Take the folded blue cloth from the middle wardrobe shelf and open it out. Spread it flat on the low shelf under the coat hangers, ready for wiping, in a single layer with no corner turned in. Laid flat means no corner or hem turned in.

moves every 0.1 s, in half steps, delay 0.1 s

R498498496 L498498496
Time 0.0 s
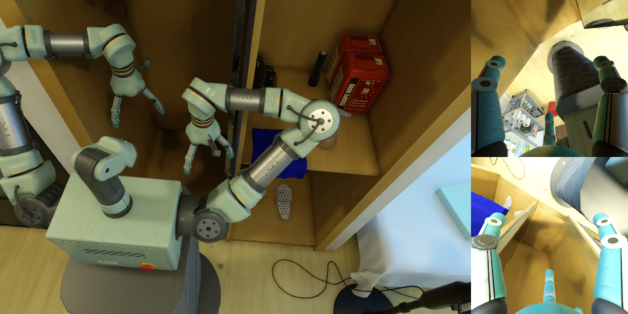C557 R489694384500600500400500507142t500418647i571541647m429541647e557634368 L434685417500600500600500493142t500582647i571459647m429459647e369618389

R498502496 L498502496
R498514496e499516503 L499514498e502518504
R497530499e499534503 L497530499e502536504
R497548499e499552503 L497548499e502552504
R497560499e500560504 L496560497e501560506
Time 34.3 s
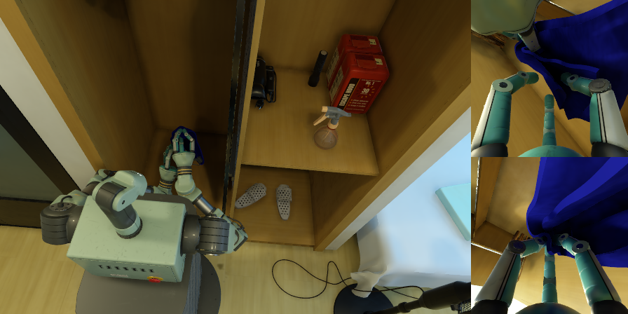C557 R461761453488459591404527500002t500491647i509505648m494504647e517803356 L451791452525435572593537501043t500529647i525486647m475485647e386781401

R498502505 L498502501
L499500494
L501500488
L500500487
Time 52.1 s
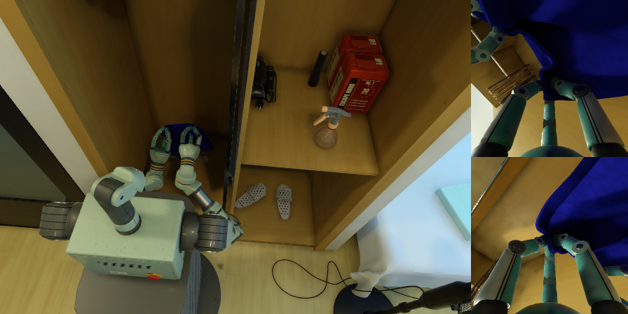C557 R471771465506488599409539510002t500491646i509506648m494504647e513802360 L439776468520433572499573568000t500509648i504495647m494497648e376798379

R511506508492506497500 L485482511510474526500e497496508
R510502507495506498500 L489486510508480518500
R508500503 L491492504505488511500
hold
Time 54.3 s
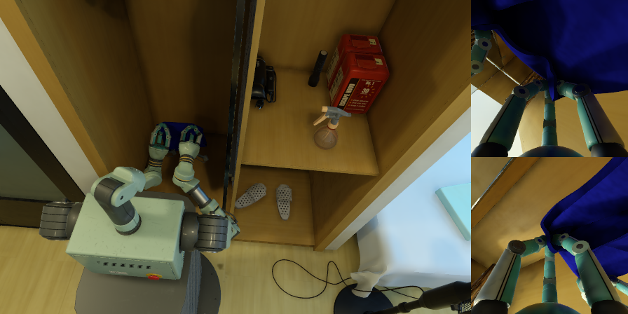C557 R471772467510493599410542512002t500491646i509506648m494504647e511802362 L437773470520433571476567570000t500509648i503494647m493497648e377798380

hold
Rt500524484i467481473m528483475
Rt500519489i474484481m522487483
Rt500515492i478487485m518489487
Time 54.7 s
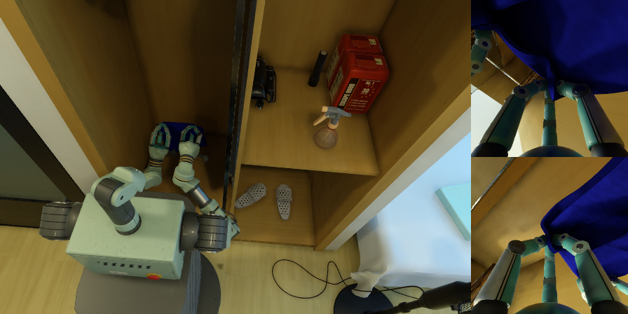C557 R471772467510493599410542512003t500491647i509506648m494504647e510802362 L437773470519433571476567570000t500509648i503494647m493497648e377798380

Rt500513494i481488488m515491490
Rt500511495i483490490m512492492
Rt500510495i485491491m511493493
Rt500509496i486491492m510494494
Rt500508496i487492492m509494494
Ri488492493m508495495
Rt500507496
Rt500507497i488492494
Rt500509495i485491491m511493493
Rt500518490i475484482m521487484
Rt500527482i464479469m531481472
Rt500529479i462477464m534480467
Rt500529479
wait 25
R493496499t500527482i464479468m531481471
R487496500t500521487i470482477m525485479
Rt500516491i477486484m518489486
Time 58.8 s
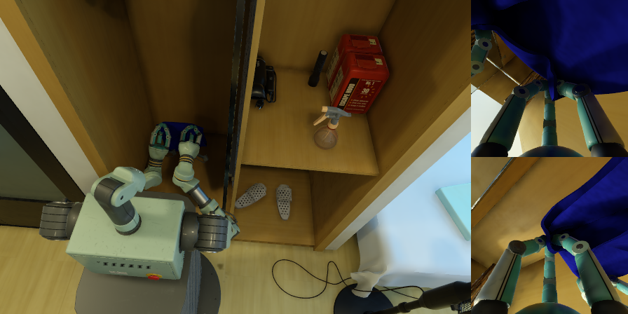C557 R470772467510493599410542512002t500492647i509506648m494504647e510802362 L437773470519433571476567570000t500509648i503494647m493497648e377798380

R493498499t500512493i481488488m515491490
Rt500510495i484490491m512493493
Rt500509496i486491492m510494494
Rt500508497i488492493m508495495
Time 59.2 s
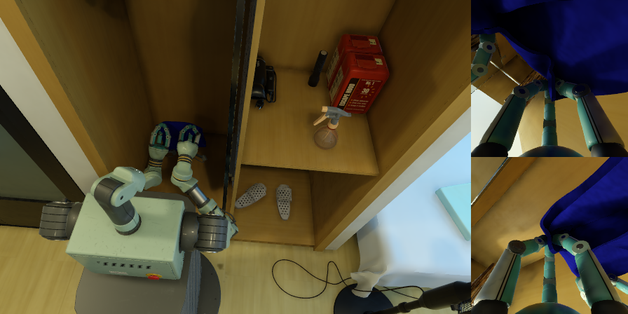C557 R469772467510493599410542512003t500491647i510506649m493504647e509802362 L437773470519433571476567570000t500509648i503494647m493497648e377798380

Rt500507497i489493494m507495496
Rt500506497i490493494m506496496
hold
Rt500505498i491494495m506496497
Rm505496497
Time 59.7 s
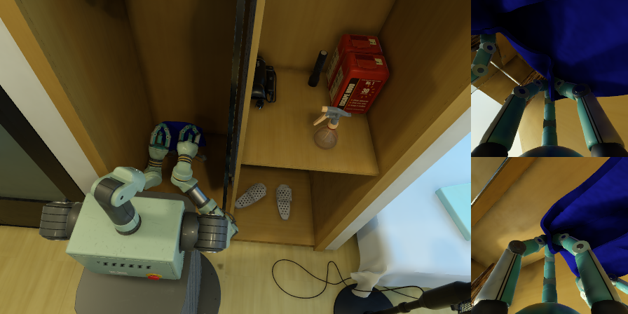C557 R469772467510493599410542512005t500490647i510507649m492505647e509802362 L437773470519433571476567570000t500509648i503494647m493497648e377798380

Rm505497497
hold
Rt500504498i492494496m504497497
Ri492495496m504497498
Ri493495496
Rm503497498
Rt500503498
Rm503498498
Rt500503499i493495497
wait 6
Rt500510495i485491491m511493493
Rt500520488i473484480m523487483
Rt500528481i463478467m533481471
Rt500530478i462477463m534480467
Rt500530479
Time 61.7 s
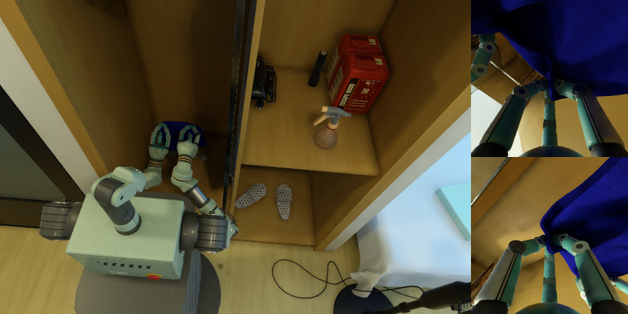C557 R469772467510493599410542512002t500491647i509506648m494504646e509802362 L437773470519433571476567570000t500509648i503494647m493497648e377798380

Ri462478464
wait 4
R500494496509500500500 L501492497498502501500
R502490495518500501500 L502486495
R506484493530498499500 L505480491496504500500
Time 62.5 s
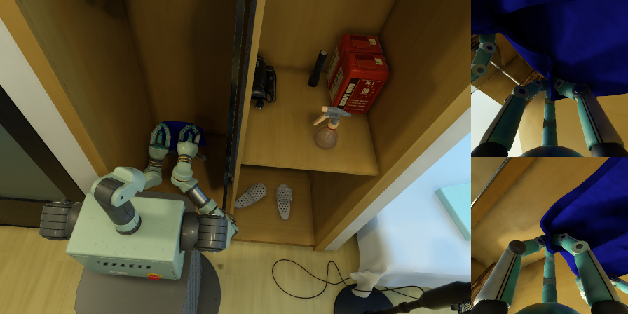C557 R469772467510489599410541513002t500491647i509506648m494504646e509803362 L437773470520433572477568570000t500509648i503494647m493497648e376798379

R507480492539498499500 L506474489496504500500
R509478491544498499500 L508472488494506501500
R507480490546498499500 L508470488494506501500
R507478490546498499500 L508470488494506501500
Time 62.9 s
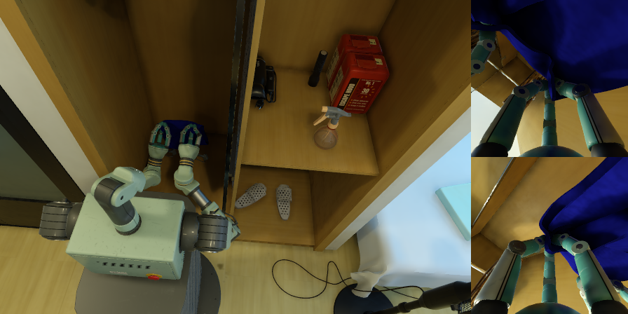C557 R471768466509466594410537522002t500491647i509506648m494504646e511803360 L439769468522436573479570568000t500509648i503494647m493497648e374798378

R507478490545498497500 L508470489496506500500
R506480493539498498500 L507474490496506500500
R504484494529498500500t500529479i463478465m533481468 L505480491
R502488495518498501500t500522485i471483475m526485478
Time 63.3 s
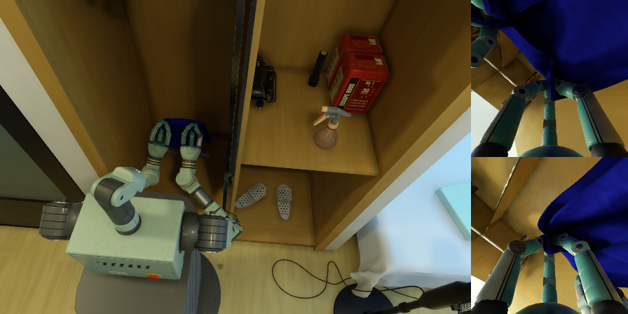C557 R472765465508446584410532529002t500491647i509505648m494504646e513801362 L440765467524438574481572567000t500509648i503494647m493497648e372798377

Rt500507495i488493491m509495493
Rt500497499i501501498m496502499
Rt500495500i503501499m494504500
Rt500495500i503501499m494504501
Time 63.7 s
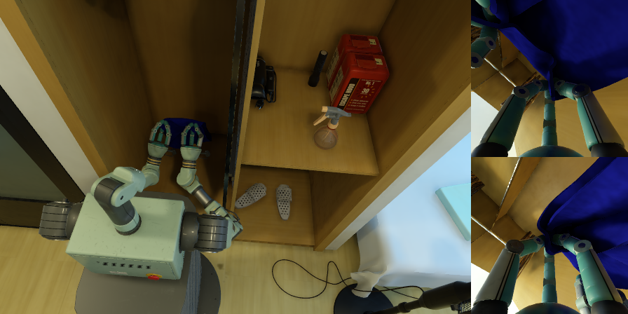C557 R472764464507443582409530529008t500488646i511507647m491505645e513801363 L440764467525438574481572567000t500509648i503494647m493497648e372798377

hold
Rt500499500m499501500
Rt500501500
Rt500502499i497498498m503498498
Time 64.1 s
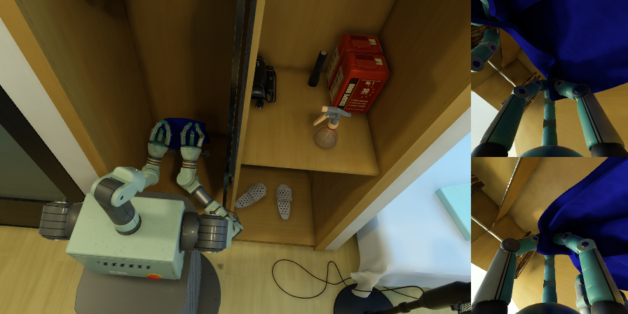C557 R472764464507443582409530529014t500485646i513507647m488508646e513801363 L440764467525438574481572567000t500509648i503494647m493497648e372798377

Rt500506497i492495496m507495496
Rt500508496i488493494m511493494
Rt500508496i489494494m510494494
Rm508495496
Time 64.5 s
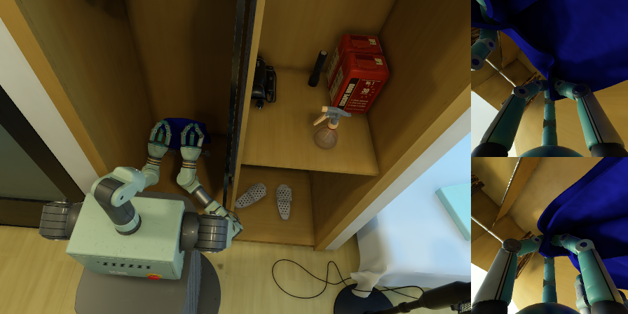C557 R472764464507443582409530529005t500489645i509505645m492504644e513801363 L440764467525438574481572567000t500509648i503494647m493497648e372798377

Rt500506497i491495495m507496496 L501496497
Rt500505498m507497497
Ri492496496m506497497 L502496499
Rt500504498i493496496m505498497
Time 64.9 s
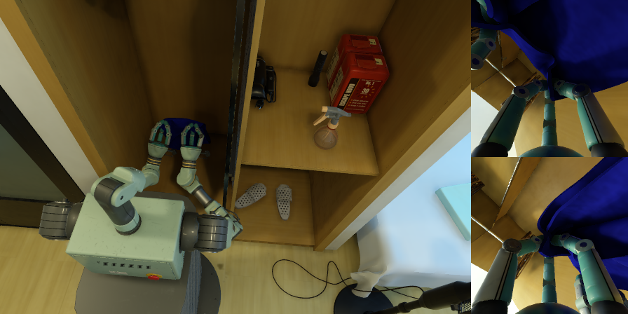C557 R472764464507443582409530529005t500489645i510505645m492504644e513801363 L440764467525438574481572567000t500509648i503494647m493497648e372798377

Ri493497497m505498498
Rt500503499i495497498m504499499
Rm503499499
Rt500502499i495498498
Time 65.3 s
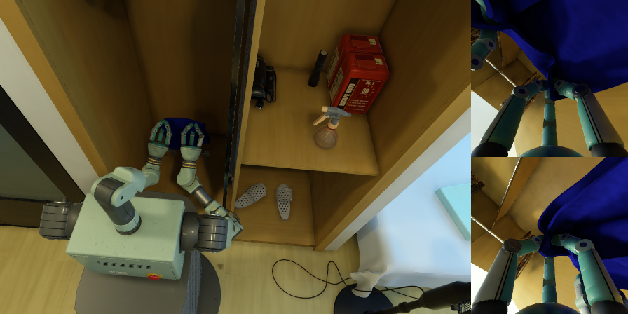C557 R472764464507443582409530529005t500489645i510505645m492504645e513801363 L440764467525438574481572567000t500509648i503494647m493497648e372798377

Rt500502500i496498499m501500500
Rt500501500i498499499
Rt500501500m500501500
Ri498499499m500501500
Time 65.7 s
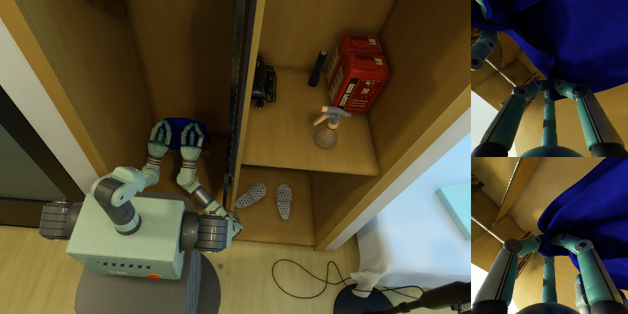C557 R472764464507443582409530529007t500488646i510506646m491505645e513801363 L440764467525438574481572567000t500509648i503494647m493497648e372798377

Rt500500501i499499500m499501501
hold
Ri499499500
Rt500501499
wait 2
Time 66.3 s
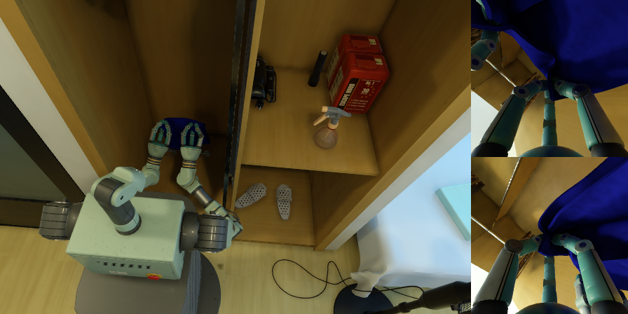C557 R472764464507443582409530529007t500488646i510506647m491505646e513801363 L440764467525438574481572567000t500509648i503494647m493497648e372798377

Rt500501500
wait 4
Rt500498500i501500500m498501501
Rt500495500i504502500m495503501
Rt500494500i505503500m494504500
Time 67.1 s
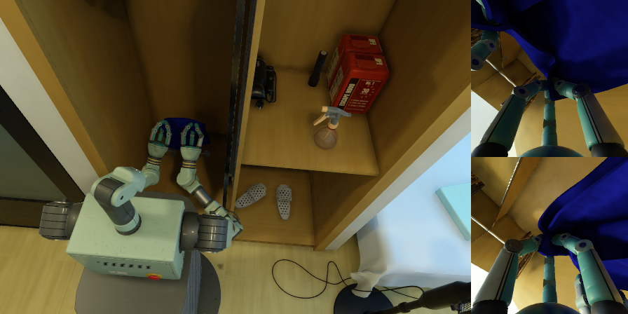C557 R472764464507443582409530529011t500486647i512507647m489506647e513801363 L440764467525438574481572567000t500509648i503494647m493497648e372798377

hold
hold
Rt500505500i496498500m504498500
Rm503498500
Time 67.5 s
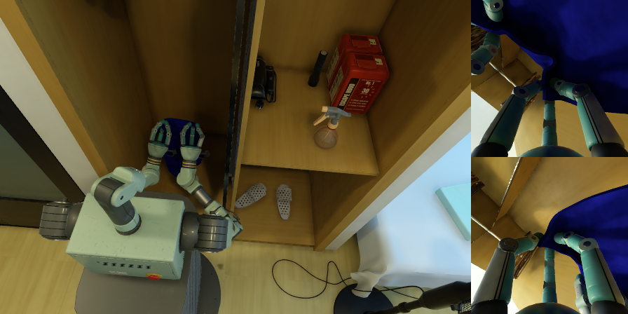C557 R472764464507443582409530529018t500483647i515509647m485509646e513801363 L440764467525438574481572567000t500509648i503494647m493497648e372798377

Rt500505500m504498500
Rt500505500i495497500m504498500
Rt500505500i495497500m504498500
Rt500505500i495497500m504497500
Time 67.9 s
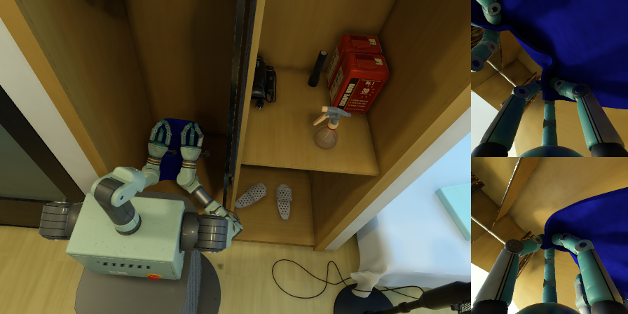C557 R472764464507443582409530529006t500490647i510506647m490506647e513801363 L440764467525438574481572567000t500509648i503494647m493497648e372798377

Rt500506500i494497499m504497500
Rt500507499i493496499m505497500
Rt500508498i497498498m506497499
Rt500503498m507496499
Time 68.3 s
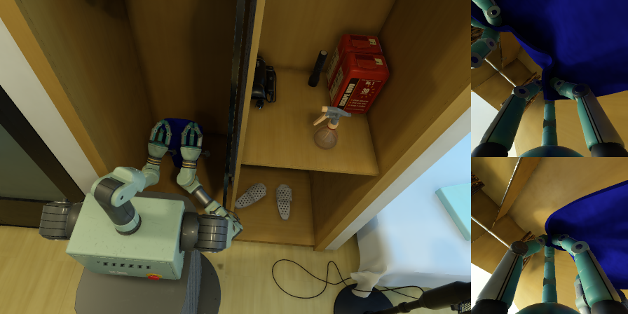C557 R472764464507443582409530529004t500492649i509506649m492505648e513801363 L440764467525438574481572567000t500509648i503494647m493497648e372798377

Rm508495498
Rt500512494i484490491m513492491
Rt500523486i471483479m525485479
Rt500532478i461477465m534480465
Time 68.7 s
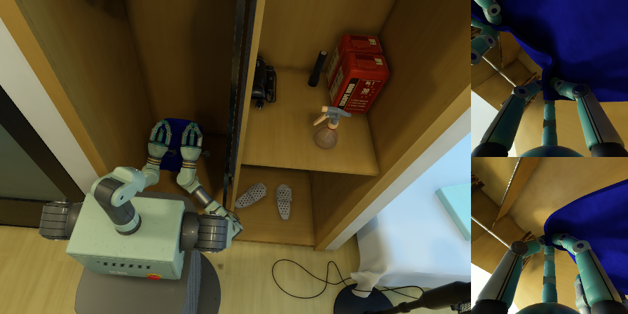C557 R472764464507443582409530529001t500494647i510506648m494503648e513801363 L440764467525438574481572567000t500509648i503494647m493497648e372798377

Rt500531477i461477463m535480464
Ri461477464m535482466
hold
hold
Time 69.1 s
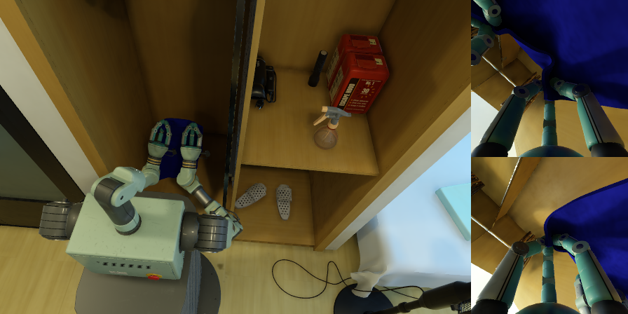C557 R472764464507443582409530529000t500494647i509506648m494501647e513801363 L440764467525438574481572567000t500509648i503494647m493497648e372798377

hold
hold
hold
hold
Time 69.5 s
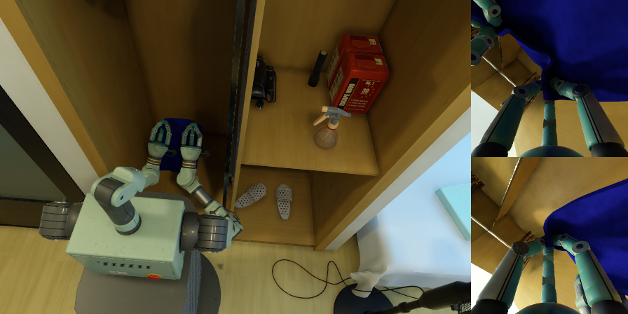C557 R472764464507443582409530529000t500494647i509506648m494501647e513801363 L440764467525438574481572567000t500509648i503494647m493497648e372798377

hold
hold
hold
hold
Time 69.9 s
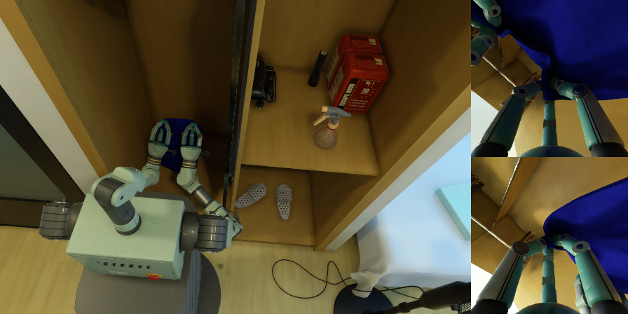C557 R472764464507443582409530529000t500494647i509507648m494501647e513801363 L440764467525438574481572567000t500509648i503494647m493497648e372798377

hold
hold
hold
hold
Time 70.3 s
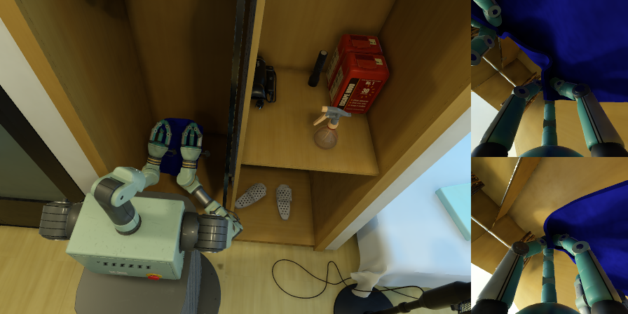C557 R472764464507443582409530529000t500494647i509507648m494501647e513801363 L440764467525438574481572567000t500509648i503494647m493497648e372798377

hold
hold
hold
hold
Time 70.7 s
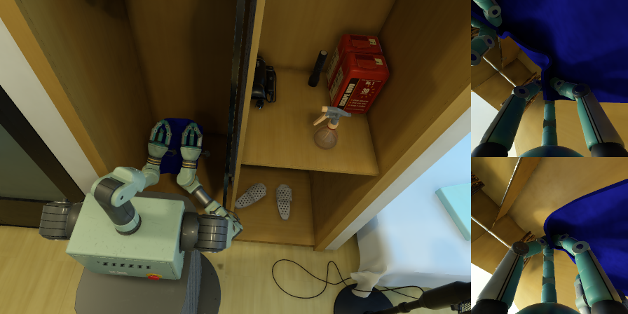C557 R472764464507443582409530529000t500494647i509507648m494501647e513801363 L440764467525438574481572567000t500509648i503494647m493497648e372798377

hold
hold
hold
hold
